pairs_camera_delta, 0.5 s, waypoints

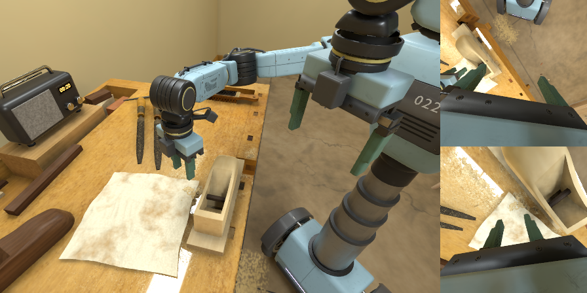R -93 58 580, -1 76 64, 71 46 -53, 44. L 159 -7 347, -2 76 65, 52 56 -64, 110. Camera 517, 2 -76 -65

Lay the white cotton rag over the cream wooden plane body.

R: position x=-17 y=+48 z=+46 rotation rx=+0.0 ry=+0.3 rz=+1.2 | L: position x=+0 y=+0 z=+0
